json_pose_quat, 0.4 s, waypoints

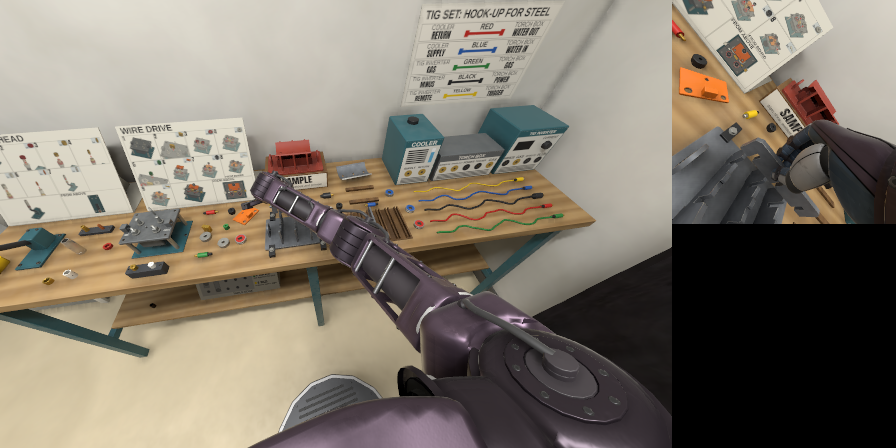R 669 -41 110, 2 -20 -98, 99 -14 5, 0, tips 13 33 104, 20 46 105, 6 45 106, -8 35 47, -18 35 43. Base. Head -19 50. Camera 125 -25 638, 60 -21 -77, -33 -94 0
{"arm": {"position": [0.669, -0.041, 0.110], "rotation": [0.084, 0.754, 0.649, -0.058], "gripper": 0.000, "thumb": [0.013, 0.033, 0.104], "index": [0.020, 0.046, 0.105], "middle": [0.006, 0.045, 0.106], "ring": [-0.008, 0.035, 0.047], "little": [-0.018, 0.035, 0.043]}, "base": [0.000, 0.000, 0.000], "head": [-0.333, 0.874]}

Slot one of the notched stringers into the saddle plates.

{"arm": {"position": [0.670, -0.039, 0.101], "rotation": [0.087, 0.756, 0.646, -0.060], "thumb": [0.020, 0.073, 0.075], "index": [0.015, 0.026, 0.093], "middle": [0.004, 0.023, 0.091], "ring": [-0.008, 0.034, 0.049], "little": [-0.018, 0.034, 0.044]}, "base": [0.000, 0.000, 0.001]}
